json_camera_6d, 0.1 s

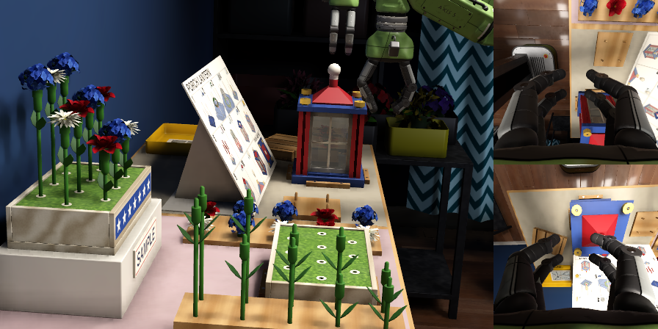R 222 -279 1945, -4 96 27, -10 26 -96, 45, tips 19 -31 146, 18 30 147, -18 30 146, -18 -30 146. L 278 -120 1655, -4 96 26, -99 -6 8, 30, tips 19 23 146, 18 -23 146, -18 -23 146, -18 23 147. Base. Camera 537, 3 -96 -26
{"right": {"position": [0.222, -0.279, 1.945], "rotation": [0.994, 0.068, -0.085, -0.100, 0.260, -0.960], "gripper": 0.045, "thumb": [0.019, -0.031, 0.146], "index": [0.018, 0.030, 0.147], "middle": [-0.018, 0.030, 0.146], "ring": [-0.018, -0.030, 0.146]}, "left": {"position": [0.278, -0.120, 1.655], "rotation": [-0.093, 0.259, -0.961, -0.995, -0.061, 0.080], "gripper": 0.030, "thumb": [0.019, 0.023, 0.146], "index": [0.018, -0.023, 0.146], "middle": [-0.018, -0.023, 0.146], "ring": [-0.018, 0.023, 0.147]}, "base": [0.000, 0.000, 0.000]}

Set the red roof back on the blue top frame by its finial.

{"right": {"position": [0.246, -0.274, 1.993], "rotation": [0.994, 0.059, -0.088, -0.100, 0.266, -0.959], "gripper": 0.045, "thumb": [0.019, -0.031, 0.146], "index": [0.018, 0.030, 0.147], "middle": [-0.018, 0.030, 0.146], "ring": [-0.018, -0.030, 0.147]}, "left": {"position": [0.278, -0.120, 1.655], "rotation": [-0.093, 0.257, -0.962, -0.995, -0.062, 0.080], "gripper": 0.030, "thumb": [0.018, 0.023, 0.146], "index": [0.018, -0.023, 0.146], "middle": [-0.018, -0.022, 0.147], "ring": [-0.018, 0.023, 0.146]}, "base": [0.000, 0.000, 0.000]}
